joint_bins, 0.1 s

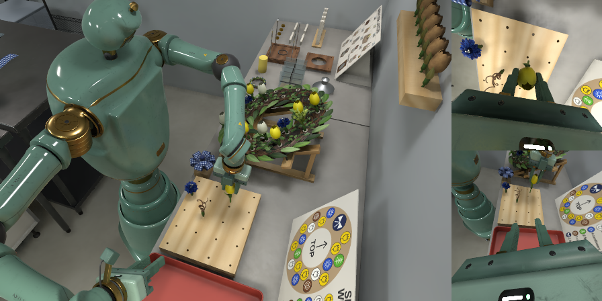R joints 81 91 -78 87 -65 101 -150, 391 -436 253, 13 81 -57, 91 13 39, 34. L joints 102 -9 -112 65 135 -87 6, 464 -88 124, -6 -1 -100, 100 1 -6, 33. Torso joints 365. Base. Camera 661 -641 971, -24 62 -75, 94 34 -1

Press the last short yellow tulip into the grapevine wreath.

128 128 128 128 128 127 128 78 135 130 130 131 135 123 130 64 129 128 128 128
